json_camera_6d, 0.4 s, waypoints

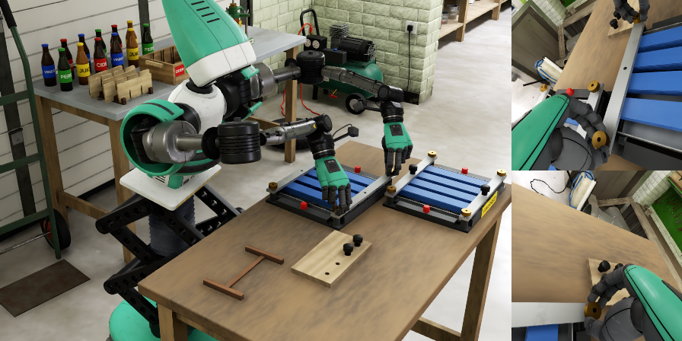R 217 97 1747, 2 89 46, 37 42 -83, 17, tips 15 31 124, 24 64 124, 6 63 124, -10 42 56, -22 41 51. L 396 -4 1943, 1 89 46, -10 -46 88, 17, tips 15 -32 123, 24 -64 125, 6 -63 125, -10 -42 56, -22 -42 51. Base. Camera 940, 0 -89 -45
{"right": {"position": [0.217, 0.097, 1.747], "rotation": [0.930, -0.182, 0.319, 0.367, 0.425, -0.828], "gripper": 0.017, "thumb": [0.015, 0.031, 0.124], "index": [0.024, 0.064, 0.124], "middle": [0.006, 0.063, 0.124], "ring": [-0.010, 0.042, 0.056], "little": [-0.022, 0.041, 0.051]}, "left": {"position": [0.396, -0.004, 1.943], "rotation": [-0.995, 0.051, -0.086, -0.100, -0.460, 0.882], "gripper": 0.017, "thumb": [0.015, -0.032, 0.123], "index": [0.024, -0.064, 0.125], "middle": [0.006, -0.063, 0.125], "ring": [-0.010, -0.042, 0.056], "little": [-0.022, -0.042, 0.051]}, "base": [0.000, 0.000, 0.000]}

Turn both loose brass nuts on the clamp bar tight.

{"right": {"position": [0.217, 0.098, 1.746], "rotation": [0.896, 0.196, -0.399, -0.444, 0.410, -0.797], "gripper": 0.002, "thumb": [0.016, 0.040, 0.121], "index": [0.024, 0.059, 0.124], "middle": [0.006, 0.059, 0.123], "ring": [-0.010, 0.043, 0.056], "little": [-0.021, 0.041, 0.051]}, "left": {"position": [0.397, -0.004, 1.942], "rotation": [-0.738, -0.301, 0.604, 0.675, -0.342, 0.654], "gripper": 0.002, "thumb": [0.015, -0.040, 0.121], "index": [0.023, -0.059, 0.123], "middle": [0.006, -0.059, 0.123], "ring": [-0.010, -0.043, 0.055], "little": [-0.021, -0.041, 0.052]}, "base": [0.000, 0.000, 0.000]}
